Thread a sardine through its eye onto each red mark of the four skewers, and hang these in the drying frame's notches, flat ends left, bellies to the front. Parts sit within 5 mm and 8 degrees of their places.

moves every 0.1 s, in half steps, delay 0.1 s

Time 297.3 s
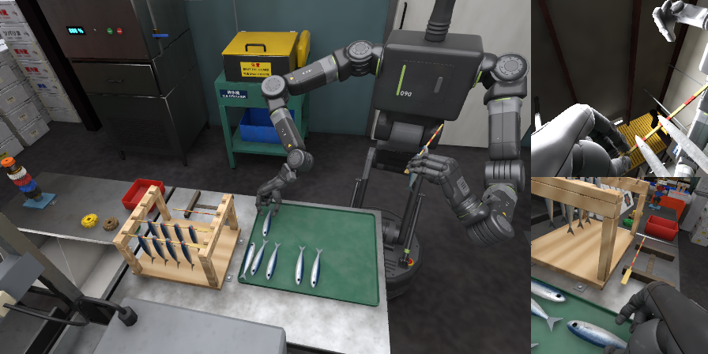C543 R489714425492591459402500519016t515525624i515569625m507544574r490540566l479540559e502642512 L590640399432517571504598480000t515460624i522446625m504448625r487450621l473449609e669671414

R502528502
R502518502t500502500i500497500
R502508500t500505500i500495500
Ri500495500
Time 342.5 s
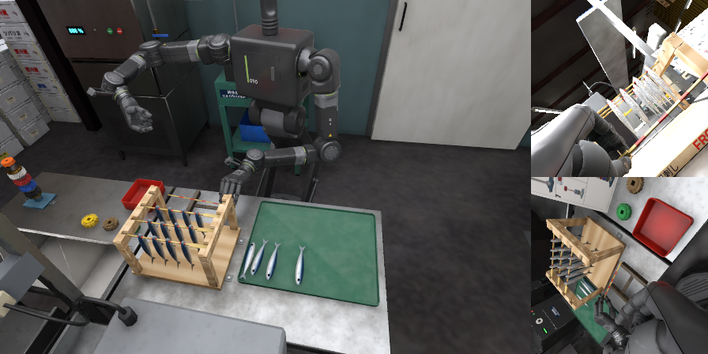C543 R388646480588495453486592464016t515525624i515569626m506543574r490540566l479539559e370626588 L450702430464557426532582547000t516461624i520447626m504450625r488453621l473451609e555699494

L493470507483544528500t499483493
L495468507483546526500t500481492i500513495m501505498
L495464507484548524500t501478491i500515494r500501499e544456421
L494460505486548524500t501477490e536446408
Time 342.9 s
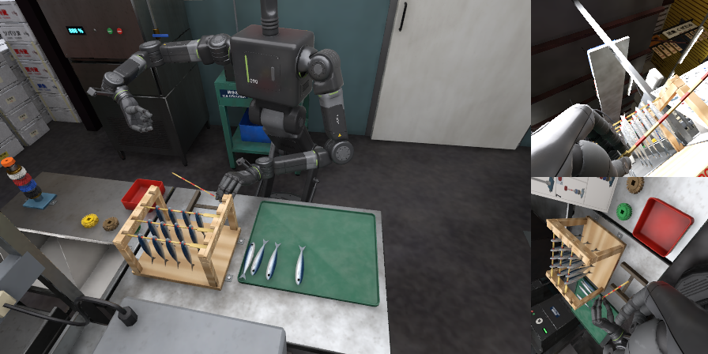C543 R388646480588495453486592464016t515525624i515569626m506543574r490540566l479539559e370626588 L448695432434539436528592527000t515461624i520446626m504449625r488452621l473451609e565693481

L496458502488548521500r500502499
L498456502490550519500m500506497r500502499
L498450502490552517500
L498448502490554517500
